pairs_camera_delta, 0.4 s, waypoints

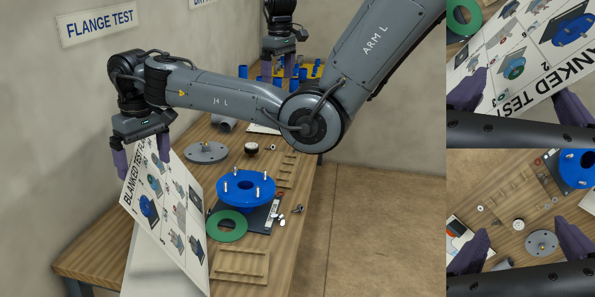R 160 -209 1071, 3 89 45, -71 34 -62, 94. L -170 36 788, 3 89 45, -71 34 -62, 94. Base. Camera 636, -3 -89 -45

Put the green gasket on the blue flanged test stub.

R: position x=+0 y=+0 z=+0 | L: position x=+1 y=+1 z=+0 rotation rx=+0.1 ry=-0.1 rz=-0.2 | base forward=+8 left=-16 turn_left=+2.1
